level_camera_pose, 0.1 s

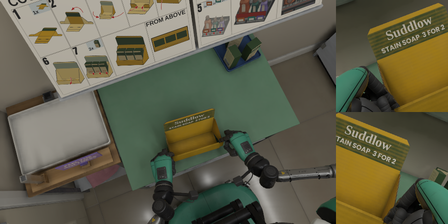R 203 1072 179, -43 86 27, -24 -40 89, 0, tips 21 44 81, 17 48 125, 6 43 74, -10 40 66, -23 39 59. L 15 1075 122, 23 86 46, 28 39 -88, 0, tips 21 -44 80, 17 -48 125, 6 -44 74, -10 -40 66, -23 -39 60. Base. Camera 1134, 0 97 26, 100 0 0
R551768295457586527476460589000t500500500i500500500m500500500r500500500l500500500 L504769280523586546528539412000t500500500i500500500m500500500r500500500l500500500 B500500500

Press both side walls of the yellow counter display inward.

R552770293457586527476460589000i499502501r500500501 L504771279523586546528539412000i499498501l500501500
